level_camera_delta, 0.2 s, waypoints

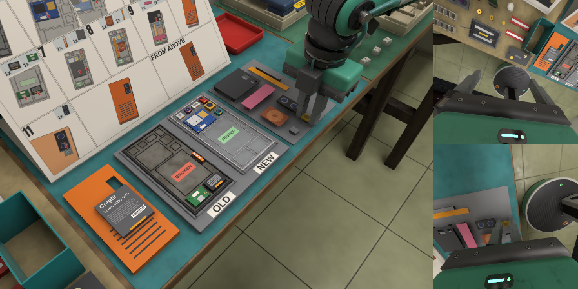R 167 445 447, 0 100 0, 73 0 -69, 17. L -194 233 47, 0 100 0, 49 0 87, 110. Camera 467, 1 77 64, 100 -1 0

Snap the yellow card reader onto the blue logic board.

R493487500499500500498 L500500500500500500500
